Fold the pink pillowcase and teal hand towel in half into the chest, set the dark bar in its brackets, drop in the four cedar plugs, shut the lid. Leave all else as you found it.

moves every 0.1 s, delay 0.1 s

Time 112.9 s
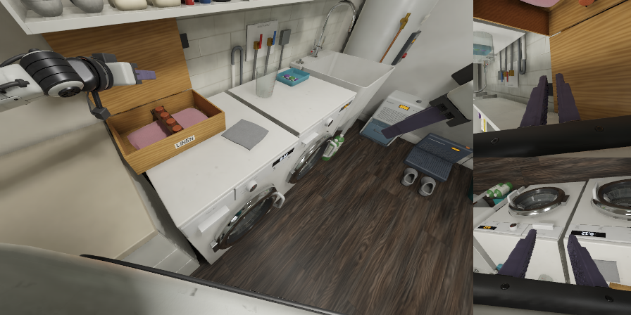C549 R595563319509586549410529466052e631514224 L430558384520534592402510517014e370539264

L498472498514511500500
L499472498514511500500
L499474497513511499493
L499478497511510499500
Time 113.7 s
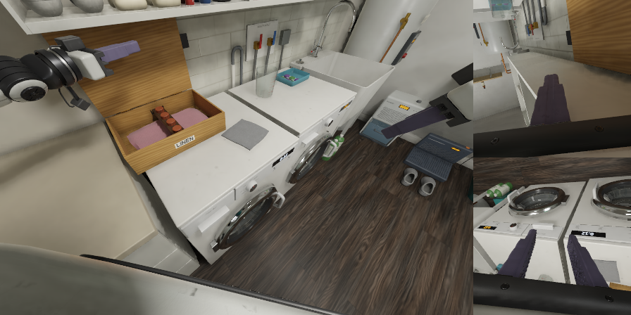C549 R595563319509586549410529466052e631514224 L430538382546501589411500546000e366540254

L499499501
hold
L500500500
hold
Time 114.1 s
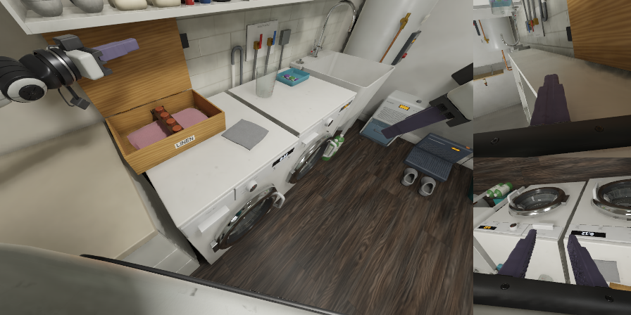C549 R595563319509586549410529466052e631514224 L430537382547499588412499547000e366540254

hold
hold
L500500500500500500500 B500500504
B500500517
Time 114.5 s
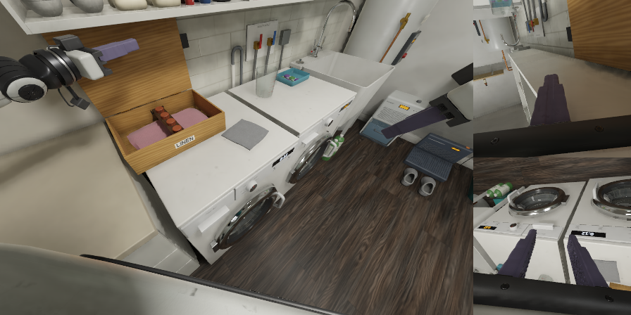C549 R595563319509586549410529466052e631514224 L430537382547500588412499547000e366540254

B500500534
R498500501 L498501500 B500500549
L498501499 B500500559
B500500564
